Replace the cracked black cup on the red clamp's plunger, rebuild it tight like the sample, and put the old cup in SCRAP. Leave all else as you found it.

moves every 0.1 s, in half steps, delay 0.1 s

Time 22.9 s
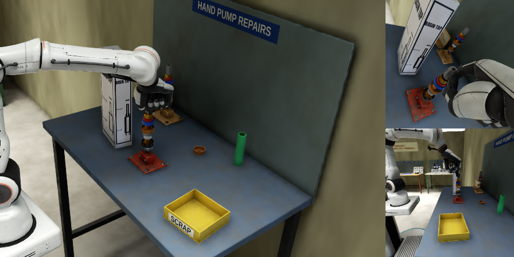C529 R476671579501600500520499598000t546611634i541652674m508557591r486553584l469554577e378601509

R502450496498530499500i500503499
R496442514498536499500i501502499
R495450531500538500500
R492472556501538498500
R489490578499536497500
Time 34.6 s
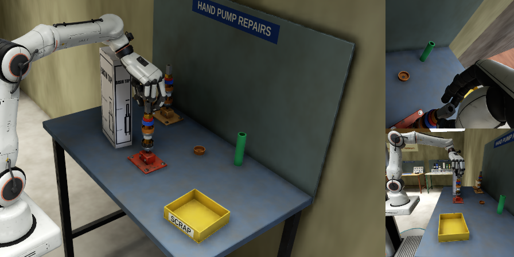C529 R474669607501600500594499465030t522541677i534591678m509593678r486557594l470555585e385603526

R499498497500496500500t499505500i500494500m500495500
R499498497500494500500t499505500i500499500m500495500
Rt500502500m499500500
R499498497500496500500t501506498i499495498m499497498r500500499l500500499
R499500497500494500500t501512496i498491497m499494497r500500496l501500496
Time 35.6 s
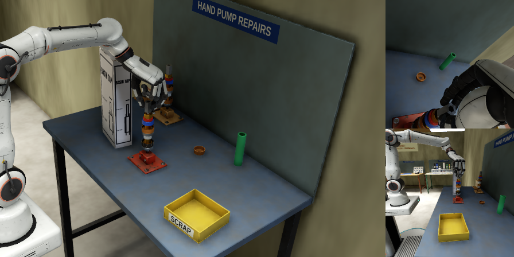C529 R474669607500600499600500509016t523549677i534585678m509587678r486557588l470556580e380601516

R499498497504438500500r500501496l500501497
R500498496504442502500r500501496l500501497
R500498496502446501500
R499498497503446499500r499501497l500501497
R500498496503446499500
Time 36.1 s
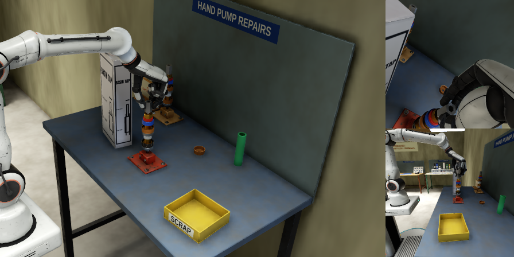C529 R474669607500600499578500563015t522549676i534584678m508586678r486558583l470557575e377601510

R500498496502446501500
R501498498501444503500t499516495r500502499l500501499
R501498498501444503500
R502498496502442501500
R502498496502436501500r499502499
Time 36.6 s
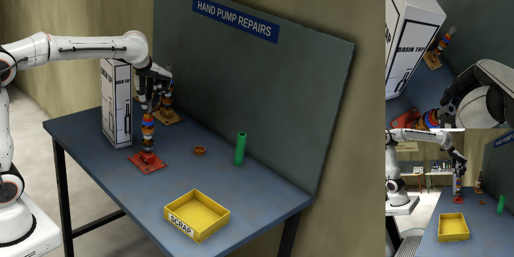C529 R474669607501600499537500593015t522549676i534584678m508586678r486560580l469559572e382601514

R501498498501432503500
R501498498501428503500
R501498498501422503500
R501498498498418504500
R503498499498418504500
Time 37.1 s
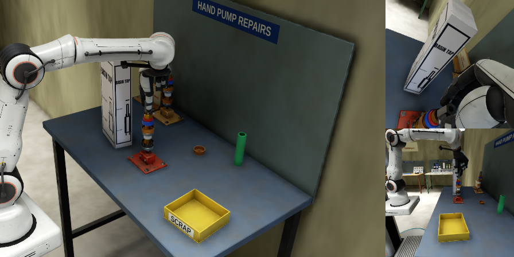C529 R474669606502600501473500596015t522549676i534584678m508586678r485561579l469559572e398605522

R502498501498422504500
R500498500498430504500
R500494500498458504500
R500492500
R498492499
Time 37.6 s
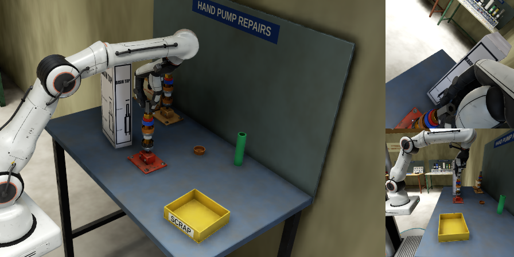C529 R475669606501600501421500561015t522549676i534584678m508586678r485561579l469559572e416616535

hold
hold
R498492499500502500500t499511497i499494498m500494498
R498494499500504500500t500503499i500498499m500498499
R498496499500504500500t500499500i500501500m500501500
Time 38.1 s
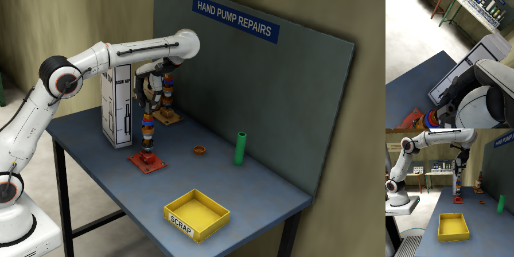C529 R475669606500600500421500562016t522548677i534584678m509587678r485561579l469559572e417617535

R499496497501504498500t500499500i500502500m500502500
R499498497501506498500t500499500i499502500m500502500
R498500499500510500500t500498500i499502500m500502500
R499502497500536500500t500494500i499508500m500506500r500499502l500499502
R499500497500562500500t500493500i500509500m500505500r501496505l501498505
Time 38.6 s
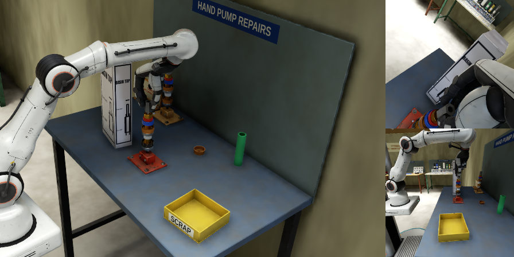C529 R475669607500600500427500568022t522545677i534587678m509590678r485561579l469559572e416615534

R495496496501578498500t499495500m500502500r500497509l502496506
R497498497501582498500i500501500r500499506l501498507
R497498497503584497500r500500503
R497498497503580497500i500498500r500500503l500500505
R496496498502574496500t500501500r500500503l501500502
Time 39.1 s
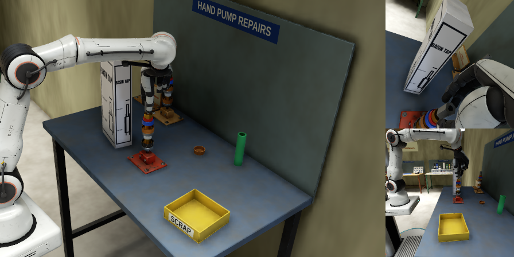C529 R475669606499600499491501600033t521539677i534594678m509593678r486558588l469556581e397605522

R496498498502568496500r500500503l501500503
R496498498502564496500r500500503
R496498498502558496500
R496498498500554496500r500499502
R498500499499554497500
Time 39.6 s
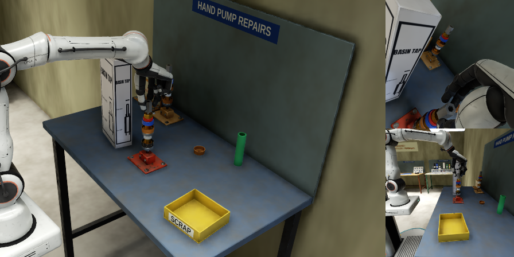C529 R474669606499600501550500587031t521540677i534593678m509593678r486558593l470556584e381601513

R498498499499554497500
R498498499499554497500
R497498501499554497500
R497498501499554497500
R500500500498560499500
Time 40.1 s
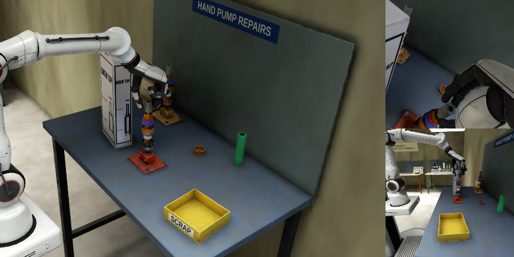C529 R474669607500600501586499551031t521540677i534593678m509593678r486557593l470556584e376600510

R500500500498566499500
R500500500496570498500
R500500500496578498500
R502500501496586498500
R500500500497568501500
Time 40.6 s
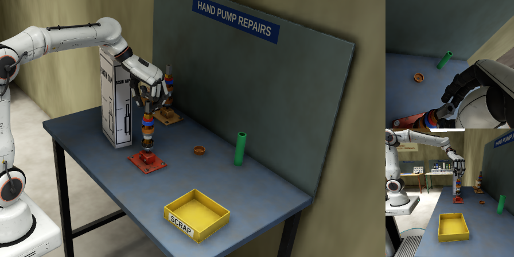C529 R474669607501600502599499487031t521540677i534593678m509593678r486557593l470556584e381601517

R499500502497532501500
hold
hold
R499500497
Rt500501500i500498500m500499500
Rt500506500i500494500m500495500
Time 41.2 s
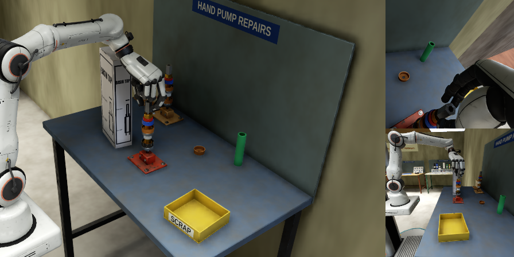C529 R474669607501600501594499465031t521540677i534593678m509593678r486557593l470556584e385603526

R499498497500496500500i500494500
Rt500506500i500493500m500494500
R500498496500496500500t500505500i500493500m500494500
R500498496500496500500t500502500i500493500m500498500
R499498497500494500500t500502499i499498499
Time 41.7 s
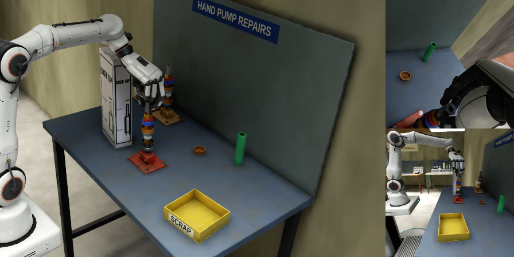C529 R474669607501600500595499468018t522546677i534584679m509586679r486557593l470556584e385603525

R499500497500470500500t500509497i499496498m500496498r500500498l500500499
R499500497500434500500t501516495i498493497m500493496r500500496l501500496
R498498495502418501500t501515496m500493497r500500496
R498498495503422499500t501515496m500493497r500500496l501501496
R500498496503430499500t501516495i498492497m500492497r500500496l501501496
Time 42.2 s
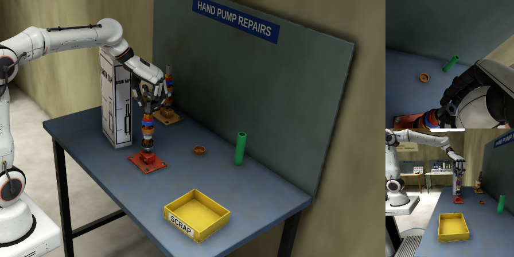C529 R474669607500600499599500515015t522548676i534583678m509586678r486557590l470556581e380601516

R500498496503436499500t501517495m500491497r500501496
R500498496503440499500r500501496l500501497
R500498496502444501500r500501496l500501497
R502498496504446502500
R502498496504446502500t500517495m499491496r499501497l500501497
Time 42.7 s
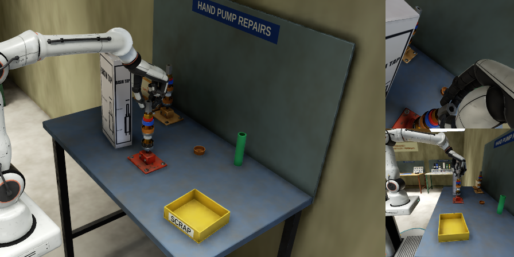C529 R474669607501600499575500567015t522548677i533583678m509586678r486558583l470558575e377601510

R502498496502446501500
R502498496502446501500r499502498l500501498
R502498496502446501500
R502498496502442501500
R503498497502436501500r500502499
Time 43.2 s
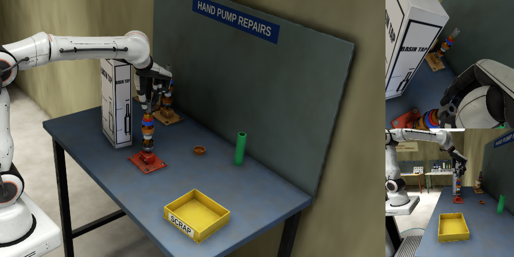C529 R474669606501600500532500595015t522548677i533583678m508586678r486559581l469559573e382601513

R503498497501432503500
R503498499501426503500
R503498499501420503500
R503498499499416502500
R503498499498420504500
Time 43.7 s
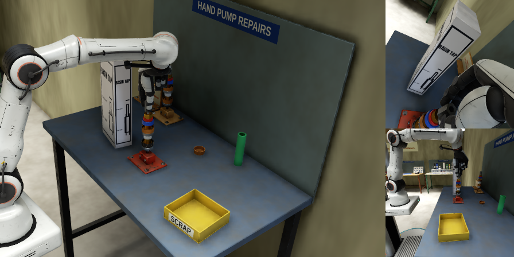C529 R474669606502600501465500594015t522548677i533583678m508586678r486561580l469559573e399605522

R502498501498422504500
R502496501498430504500
R499494502498460504500
R500492500498486504500
hold
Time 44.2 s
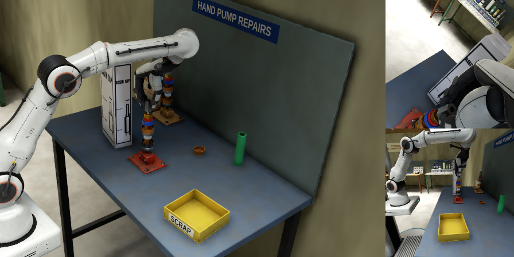C529 R475669606501600501421500561015t521548677i533583678m508586678r486561580l469559573e416616534

hold
hold
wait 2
R496496498
hold
hold
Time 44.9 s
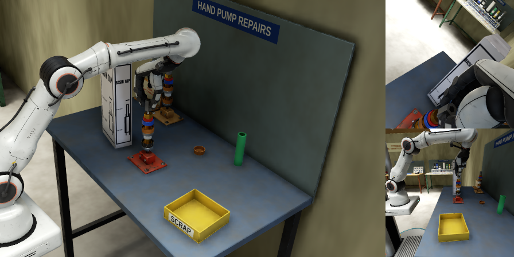C529 R474668606500600500421500561015t521548677i533583678m508586678r486561580l469559573e417617535

R499498497
hold
R499494497501504498500
R500480496500516500500
R499468493500530500500
R506474483501536498500i499494498
R511488472501536498500
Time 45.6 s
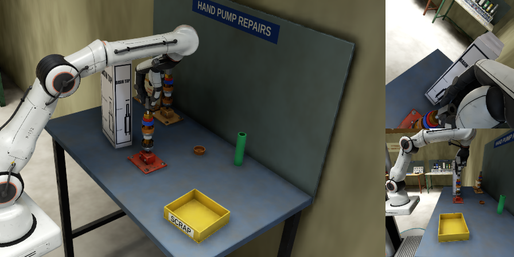C529 R475665606500600500428500570014t521549676i533582677m508586678r486561580l469559573e415615533

R516506459500536500500
R521522448500534500500
R522530442503534499500
R523534440501536498500
R522538442501536498500
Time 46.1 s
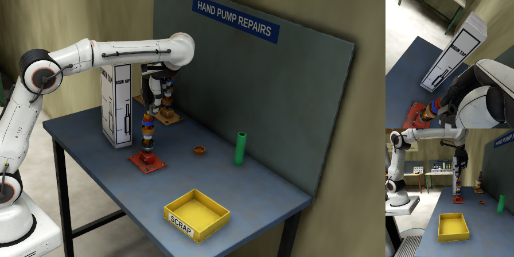C529 R480668595500600500455500590014t521549676i533582677m508586678r486561580l469559573e406608523

R521544448501534498500
R519550454499536497500
R516554459499536497500
R512560464499534497500
R509564471499534497500
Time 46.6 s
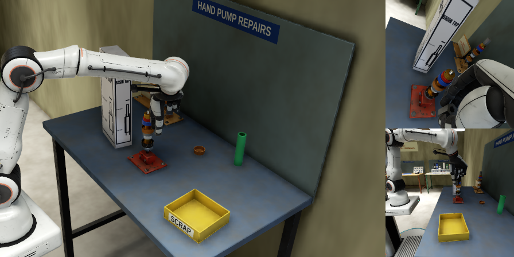C529 R485681582500600500489500599014t521549676i533582677m508586678r486561580l469559573e398604516

R506568481501534498500
R505568485501534498500
R503570488499536497500
R502570490499536497500
R500570491499534497500
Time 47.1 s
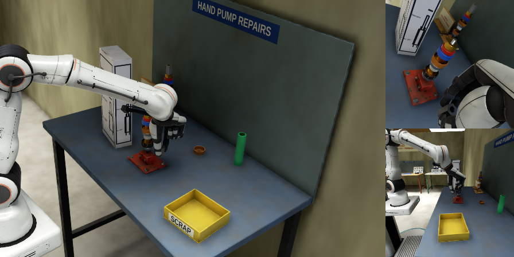C529 R488700576499600500522500598014t521549676i533582677m508586678r486561580l469559573e393603513

R501570492499534497500
R500568496499534497500
R499564497499534497500
R498552499500536496500
R498538499500532496500t500516495i500495499m500490496
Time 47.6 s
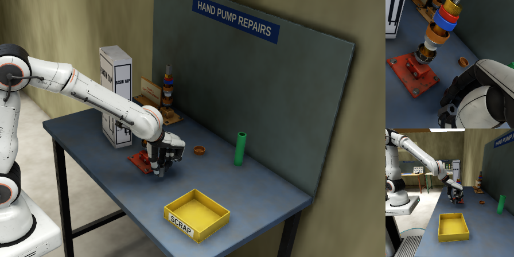C529 R489719574499600500552500585014t521549676i533582677m508586678r486561580l469559573e392603514

R497526501501518498500
R497518501
hold
hold
hold
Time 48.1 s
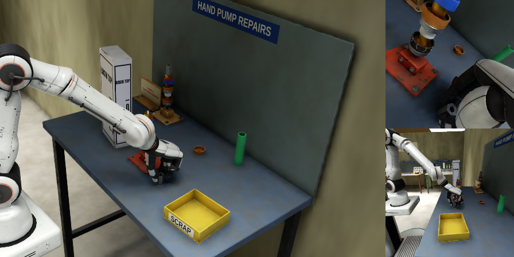C529 R489726574500600501565500576014t521549676i534582678m509586678r486561580l469559573e392603515

hold
R499500502
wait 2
R500498500
Rt500508498i499498499m500495498
Rt500499500i500501500m500499500
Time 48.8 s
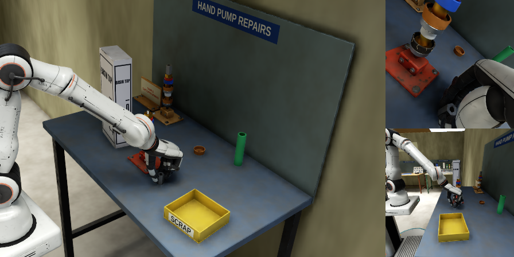C529 R489726575500600500565499576014t521549676i534582678m509586678r486561580l469559573e392603515

Rm500501500
Rt500499500i500502500m500502500
Rt500499500i500502500m500503500
Rt500497500i500504500m500503500
Rt500491499i500510500m500508499r500498505l501498505
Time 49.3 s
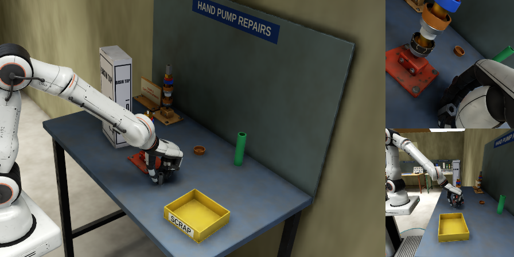C529 R489726575500600500565499576019t521546677i534584678m509589678r486561580l469559573e392603515

Rt500488499i500514500m500511499l500498505
Rt500490500m500508500r500496506l501496505
Rr500498507l501499506
Ri499502500r500499506l501499506
Rr500500506l500501504
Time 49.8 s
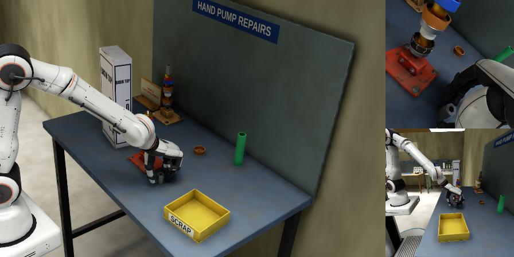C529 R489726575500600500565499576044t521534676i534599678m509600678r486557587l470555579e392603515

R498482499500504500500l500500503
R498452499500508500500
R499420502500510500500r500500501
R498402505498510499500
R492396518498510499500
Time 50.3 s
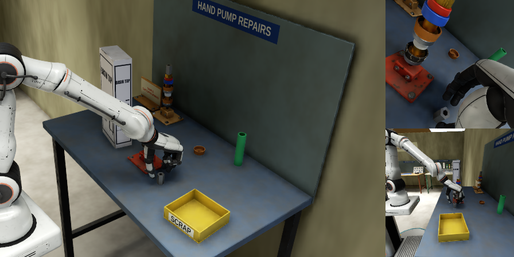C529 R488717575500600501568499573045t521533677i533599678m509600678r486557593l469556584e386601513

R483398532500510500500
R480398539500510500500
R483398538500510500500
R483400538499510502500
R482402540499510502500
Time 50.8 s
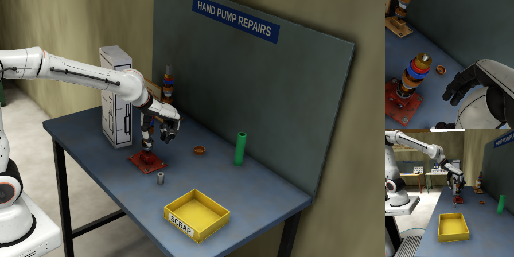C529 R485689583501600501575498566045t521533677i533599678m509600678r486557594l469556584e375600508

R479406547500510500500
R472416557500510500500
R465436572500510500500
R462458584499510502500
R470498566501510503500
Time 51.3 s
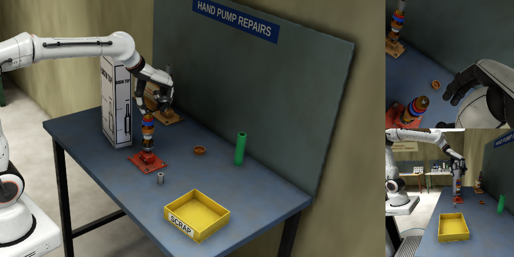C529 R478666598502600500582499558045t521533677i533599678m509600678r486557594l469556584e374600508

R486540531502510501500
R495564506502510501500
R498566499502510501500
R499546497503508499500
R499520497
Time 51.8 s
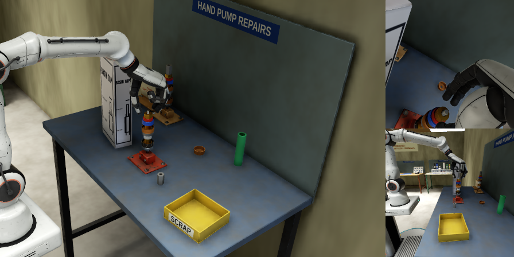C529 R474675607500600500587500549045t521533677i533599678m509600678r486557594l469556584e377601511

hold
R499498497
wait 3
R500498496
hold
hold
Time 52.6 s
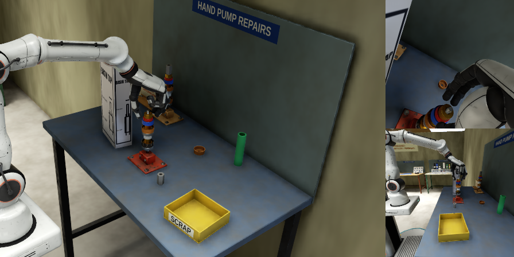C529 R474678607501600501588499548045t521533677i533599678m509600678r486557594l469556584e377601511

Rt500501500m500499500
Rt500505500i500496500m500494500
hold
Rt500505500i500496500m500494500
Rt500504500i500496500m500494500
Rt500504500i500496500m500494500
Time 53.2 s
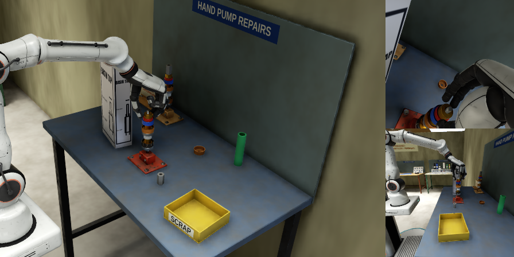C529 R474678607501600501588499548034t521539677i533595678m509593678r486557594l469556584e377601511

Rt500504500i500496500m500494500
Rt500504500i500495500m500494500
Rt500504500i500495500m500499499
Rt500504500i500495500
R499500497t500501500i500499500m500497499
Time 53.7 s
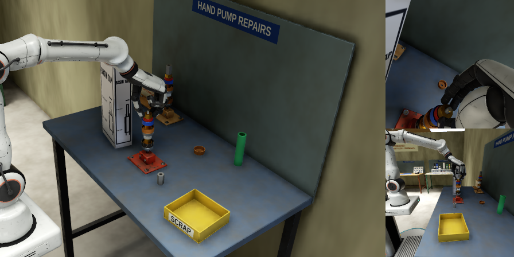C529 R474678607501600501588499548023t522544677i533589678m509588678r486557594l469556584e377601511

Rt501514496i499494498m499490497r500501498l501500498
Rt502525491i498488495m499485494r500500496l501501496
Ri498488496r500500496
Rt502525492i498487496m500486495r500500496l501501496
R499498497499488502500t502527491i498486496m500486495r500500496l501501497
R499500497499468502500t503529490i498485495m499485494r500500496l501501497
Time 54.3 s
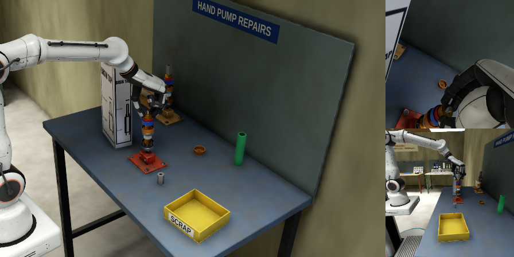C529 R474678607501600501588499548019t522546676i533587678m509585678r486557589l470557580e377601511

R499500497500454500500t502531489i497484495m499484493r500501496l500501497
R499500497500450500500t502534487i497482494m499483492r500501496l500500497
R499500497500448500500r499501496l500501497
R499500497502448501500t501533487r499501496l500501497
R499500497501448503500
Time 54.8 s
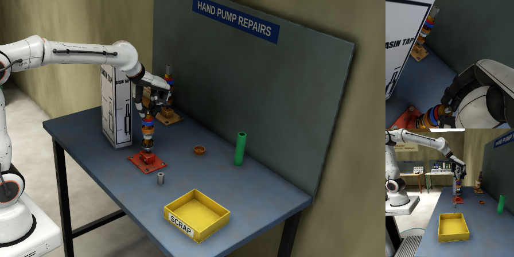C529 R474678606501600500563499578018t523547676i534587678m509585678r486558583l470558575e378601511

R499500497501448503500r500502498l500501498
R499500497501446503500
R499500497501440503500
R499500497499434502500t500533487r499502499
R499500497499430502500
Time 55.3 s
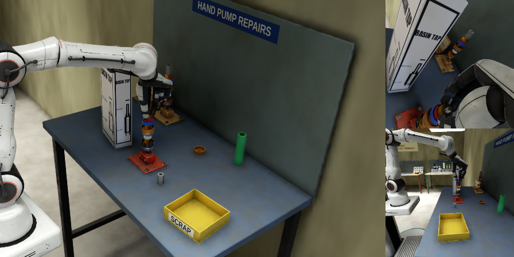C529 R475678606501600500516500599018t523547676i534587678m509585678r486560580l469559572e388602517

R499500497499422502500
R501500498499416502500
R501500498498414504500
R501500498498414504500
R501500498497428503500
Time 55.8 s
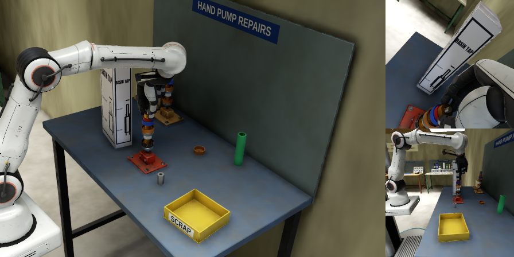C529 R475678607502600501445500584018t523547676i534587678m509585678r485561579l469560572e408610528

R499500497497462503500
R499500497497490501500
hold
hold
Rt500521493i498489496m500490496
